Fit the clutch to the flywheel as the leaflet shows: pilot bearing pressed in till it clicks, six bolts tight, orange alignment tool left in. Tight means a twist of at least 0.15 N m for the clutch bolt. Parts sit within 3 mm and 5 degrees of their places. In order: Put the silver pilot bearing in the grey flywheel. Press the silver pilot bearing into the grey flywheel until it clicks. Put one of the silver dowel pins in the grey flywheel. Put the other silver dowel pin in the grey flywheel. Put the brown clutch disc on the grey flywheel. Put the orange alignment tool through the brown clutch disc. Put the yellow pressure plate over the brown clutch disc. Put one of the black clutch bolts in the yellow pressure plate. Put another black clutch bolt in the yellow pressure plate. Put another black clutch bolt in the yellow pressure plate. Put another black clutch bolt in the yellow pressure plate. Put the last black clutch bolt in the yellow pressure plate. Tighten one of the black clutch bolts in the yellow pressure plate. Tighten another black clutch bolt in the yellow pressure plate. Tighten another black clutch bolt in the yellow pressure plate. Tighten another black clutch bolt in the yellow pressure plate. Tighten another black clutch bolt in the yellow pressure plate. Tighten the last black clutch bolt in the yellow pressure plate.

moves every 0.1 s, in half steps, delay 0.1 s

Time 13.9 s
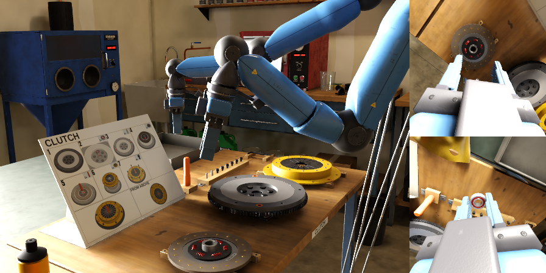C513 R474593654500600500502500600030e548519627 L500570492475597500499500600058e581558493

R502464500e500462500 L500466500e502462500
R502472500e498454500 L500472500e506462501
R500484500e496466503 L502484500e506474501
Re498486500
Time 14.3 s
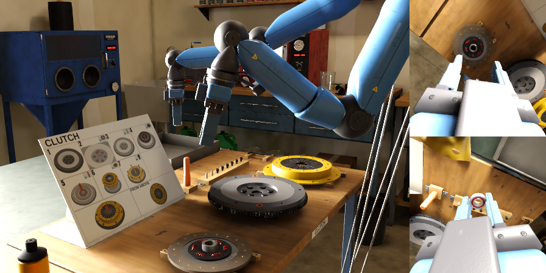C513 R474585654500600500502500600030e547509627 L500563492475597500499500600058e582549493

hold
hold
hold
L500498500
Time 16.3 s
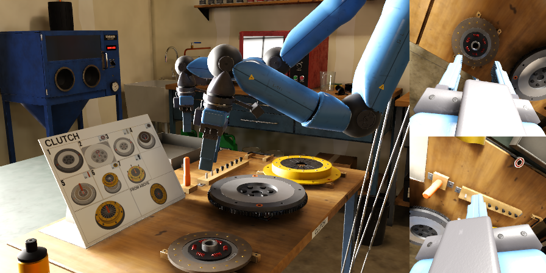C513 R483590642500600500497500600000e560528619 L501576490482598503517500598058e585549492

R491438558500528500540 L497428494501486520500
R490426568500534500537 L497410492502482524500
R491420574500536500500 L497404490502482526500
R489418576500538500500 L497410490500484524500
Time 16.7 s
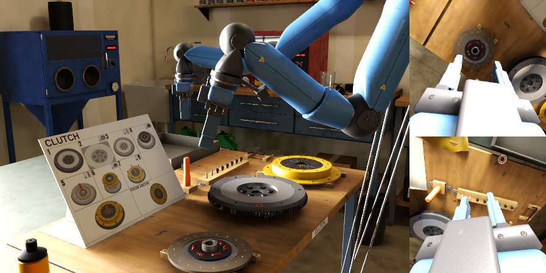C513 R481578653500600500517500598042e556522625 L500561489469595502507500600058e585550492

R487420575500538500500 L497424490499486520500
R488426571500534500500 L497444494500490514500
R491436560500530500500 L497466496500492510500
R494454543500522500500 L500484498
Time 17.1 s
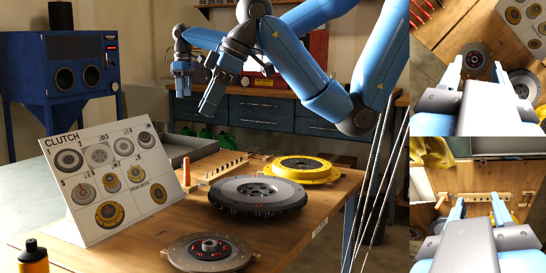C513 R479560670500600500544500590050e551509635 L499545488454589498497500600058e583549491

R496470527502514500500
R500486512
R500494502500502500500 L500500498
hold
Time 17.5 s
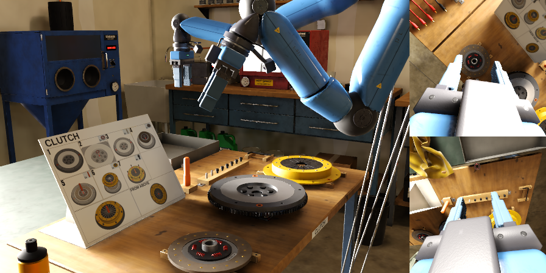C513 R478553677500600500554500584050e549502639 L499543487452588497495500600058e583549491

hold
hold
R500506500 L500504500
R500514500e500514500 L502512500e500514500
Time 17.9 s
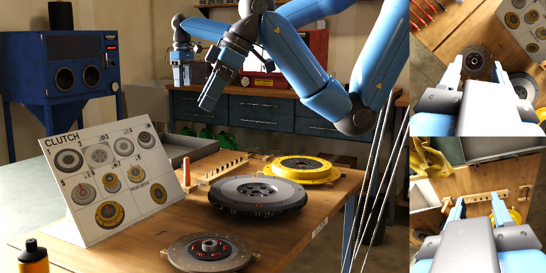C513 R478553676500600500555500584050e549502639 L499543487452588497495500600058e583549491

R500522500e500526500 L502522500e498526500
R500528500e500534500 L500530500e498534500
R500536500e500538500 L498536500e500538500
R500546500e500542500 L500546500e504542499
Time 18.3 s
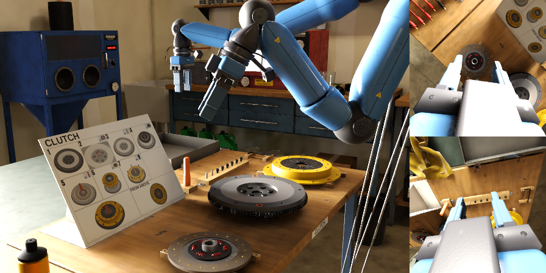C513 R479558676500600500555500584050e549507639 L499548487452588497495500600058e583553491

R500552500e500544500 L500552500e508544501
R500548500e500542500 L500548500e506544501
R502542500e500542500 L502542500e502542500
R502538500e500542500 L502540500e500540500
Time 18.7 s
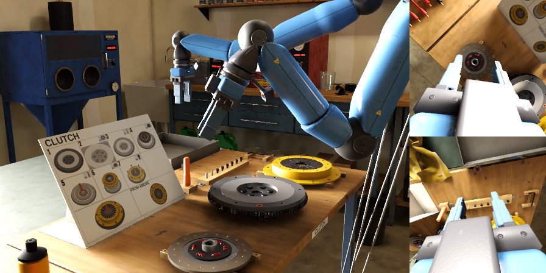C513 R478570676500600500555500584050e549516639 L499559487452588497495500600058e584563491

R500540500e500542500 L502540500e500540500
R500540500e500540500 L500540500e500542500
R500538500e500540500 L500538500e500540500
R500536500e500540500 L500536500e498538500
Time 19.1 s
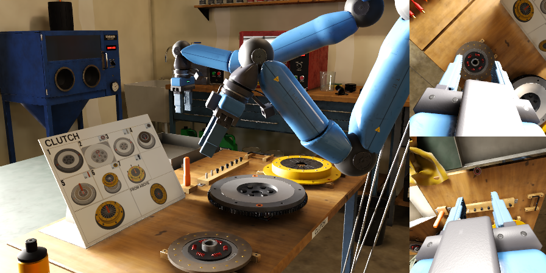C513 R478579676500600500555500584050e549525639 L499569487452588497495500600058e584572491

R500538500e500540500 L502540500e500540500
R500538500e500542500 L502540500e500542500
R500540500e500542500 L500540500e500542500
R500542500e500542500 L500542500e500542500
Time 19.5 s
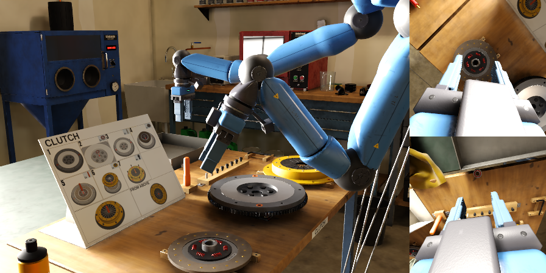C513 R478588676500600500555500584050e549534639 L499577487452588497495500600058e584581491

R502542500e500542500 L500540500e500542500
R502540500e500542500 L500540500e500540500
R500538500e500540500 L500538500e500540500
R500538500e500540500 L502540500e500540500
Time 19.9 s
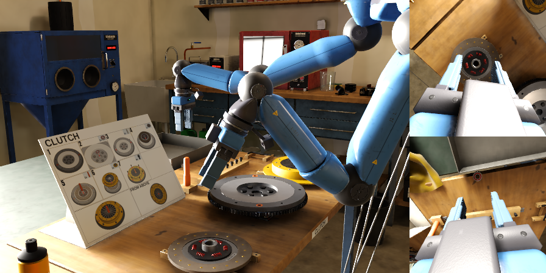C513 R479597676500600500555500584050e549543639 L499587487452588497495500600058e584590491

R500538500e500540500 L502538500e500540500
R500540500e500540500 L500538500e500540500
R500540500e500540500 L500540500e500540500
R500540500e500542500 L500540500e500540500
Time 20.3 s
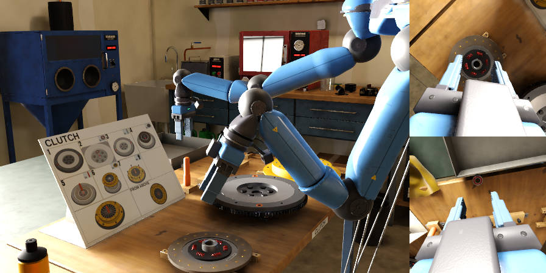C513 R478606676500600500555500584050e549552639 L499595487452588497495500600058e584599491

R502540500e500542500 L500540500e500540500
R502538500e500540500 L500540500e500540500
R500538500e500540500 L502540500e500540500
R500536500e500540500 L502536500e496540499
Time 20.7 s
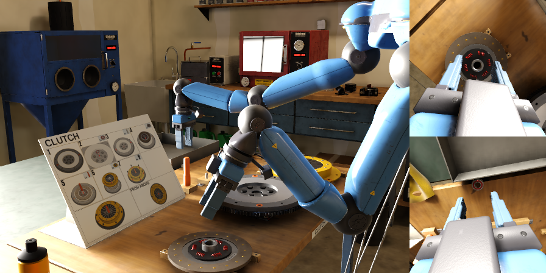C513 R479615676500600500555500584050e549561639 L499604487452588497495500600058e584608492

R500530500e500540500 L500528500e490538500
R500520500e500530500 L500518500e492528499
R500510500e500514500 L500510500e498514498
R502502500
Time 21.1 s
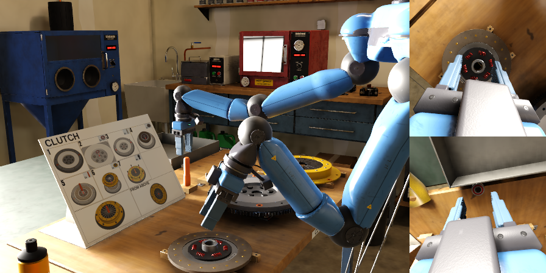C513 R478621677500600500555500584050e549569639 L499610487452588497495500600058e583616491

hold
hold
hold
hold
R500514500500500500494
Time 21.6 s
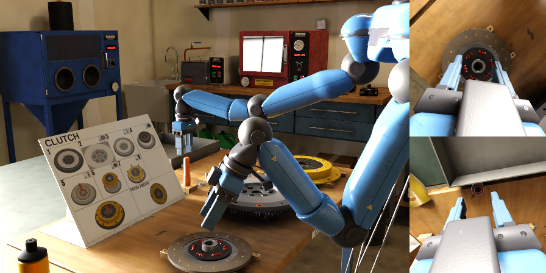C513 R479621676500600500555500584050e549570639 L499610487452588497495500600058e583616491

R500530502
R500544502
R500548502
R500542500
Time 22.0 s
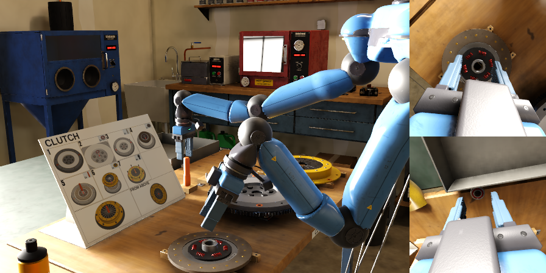C513 R479625677500600500555500584050e549570639 L499610487452588497495500600058e583616491

R500530500
R500514500
R500504500
hold
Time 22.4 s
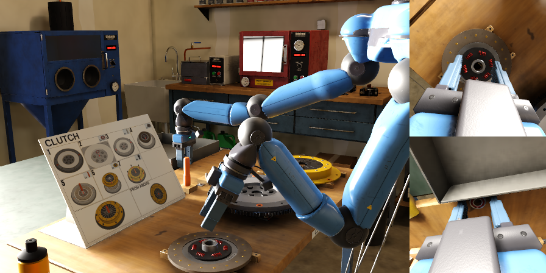C513 R478634677500600500555500584044e549569640 L499610487452588497495500600058e583616491

hold
R500498500500500500460
R500498500500500500460
R500500500500500500460
hold
R500498500500500500469
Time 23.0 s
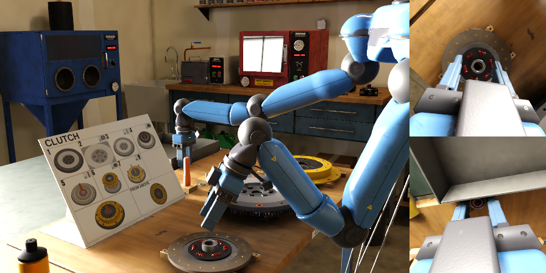C513 R478634677500600500555500584031e549569640 L499610487452588497495500600058e583616491

hold
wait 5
L500496500
R502492500e502494500 L500490500e500492500
R502482500e502484500 L500482500e502482500
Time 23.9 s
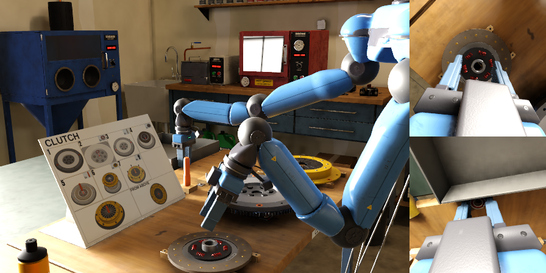C513 R478633677500600500555500584031e549569640 L499610487452588497495500600058e582616491

R500472500e500472500 L502474500e502474500
R502466500e500466500 L502468500e502466500
R500458500e500462500 L502458500e500460500
R500450500e500462500 L500452500e494458499
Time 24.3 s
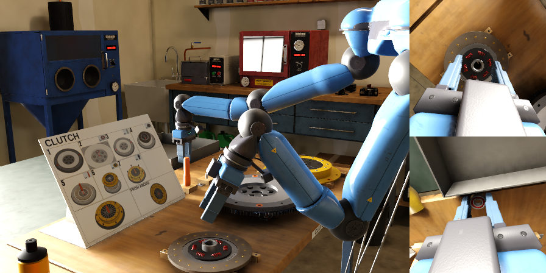C513 R478628677500600500555500584031e549564640 L499604487452588497495500600058e582611491

R502450500e502464500 L500450500e492458499
R502456500e500462500 L500456500e498458500
R500460500e500458500 L500460500e502460500
R500460500e500458500 L502462500e502460500
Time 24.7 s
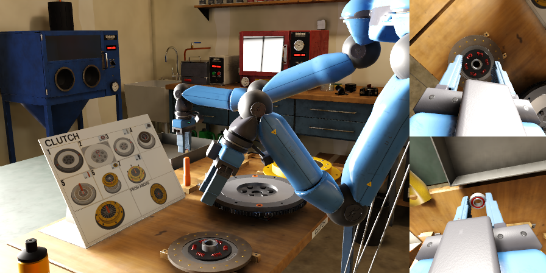C513 R478617677500600500555500584031e549555640 L499594487452588497495500600058e581601491

R500458500e500460500 L502460500e500460500
R500460500e500462500 L500460500e500460500
R500460500e500462500 L500458500e500460500
R500460500e500462500 L500460500e500460500
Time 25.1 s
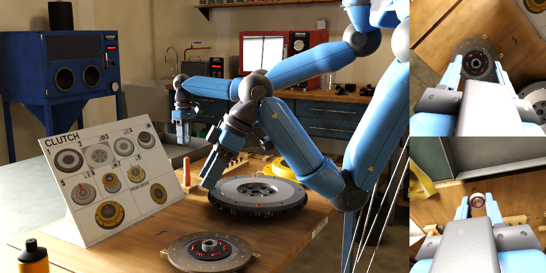C513 R478609677500600500555500584031e549546640 L499585487452588497495500600058e581592491

R500460500e500462500 L500462500e502462500
R502462500e500462500 L500462500e502462500
R502460500e500462500 L502460500e500460500
R500460500e500462500 L502460500e500460500
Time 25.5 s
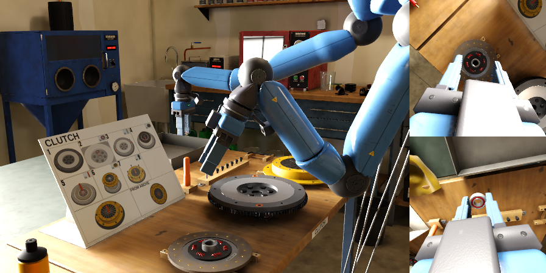C513 R478600677500600500555500584031e549538640 L499577487452588497495500600058e581584491

R500460500e500462500 L500460500e500462500
R500462500e500462500 L500462500e502462500
R500462500e500462500 L500464500e502462500
R500460500e500462500 L500462500e500462500
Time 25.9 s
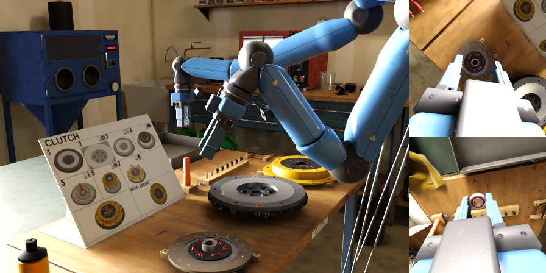C513 R478591677500600500555500584031e549529640 L499568487452588497495500600058e581575491

R500462500e500462500 L500462500e502462500
R502462500e500462500 L502462500e502460500
R502460500e500462500 L502462500e502460500
R500458500e500460500 L500460498e500460500
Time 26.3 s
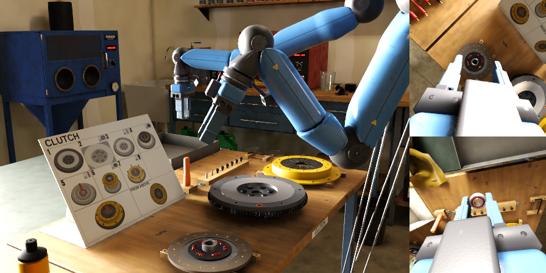C513 R478583677500600500555500584031e549521640 L499560487452588497495500600058e581567491

R500460500e500460500 L500460498e500460500
R500460500e500462500 L500458500e500460500
R500462500e500462500 L502460500e502460500
R502462500e500462500 L502462500e502462500
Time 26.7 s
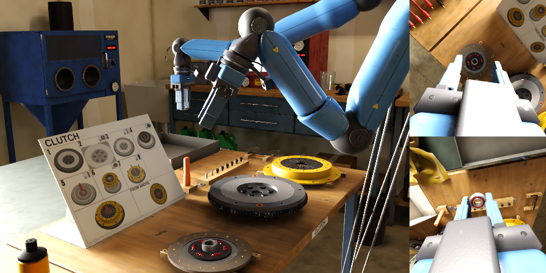C513 R478574677500600500555500584031e549512640 L499551487452588497495500600058e581558491

R502464500e500462500 L500466500e504462499
R500472500e500460500 L500472500e510464500
R500482500e500470500 L502482500e508476501
R500490498e500488500 L502492500e504490499
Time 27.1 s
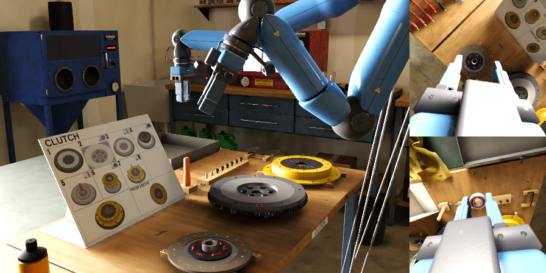C513 R478567677500600500555500584031e549503640 L499544487452588497495500600058e582550491

R500496500
hold
hold
hold
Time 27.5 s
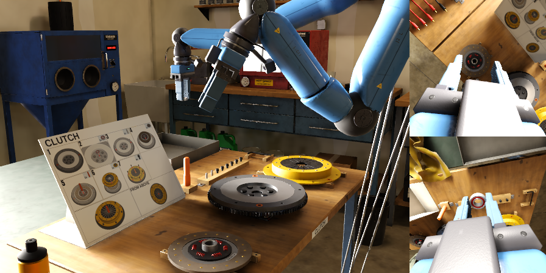C513 R478566677500600500555500584031e549502640 L499543487452588497495500600058e583549491

R508506487 L502514502501504496500
R516514473 L502536502501510492500
R527530453 L504562501500518488500
R535540438 L504584501499524482500
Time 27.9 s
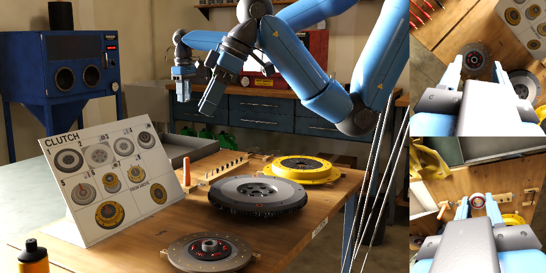C513 R480568674500600500555500584031e551507637 L499547488455589499498500600058e584549491

R543550423 L506598501499526478500
R548554416 L506604501499528478500
R550558414 L506606501497528478500
R550558416 L508604501495528479500
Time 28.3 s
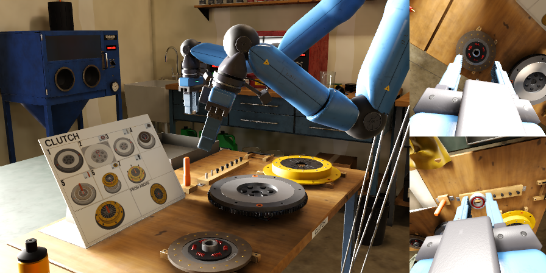C513 R488578658500600500555500584031e562527627 L500568488470595506518500598058e588550491

R550556416 L508602501493530479500
R550556416 L506602499493530479500
R550554416 L504602499491528479500
R550552414 L506600499491526481500
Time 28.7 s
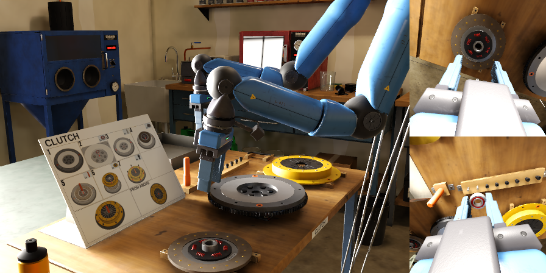C513 R499591639500600500555500584031e575540616 L502591488488599505540500592058e587550491

R551546409 L504590497492520487500
R553540409 L504578497495514491500
R555534407 L502560500
R554528405 L500540500
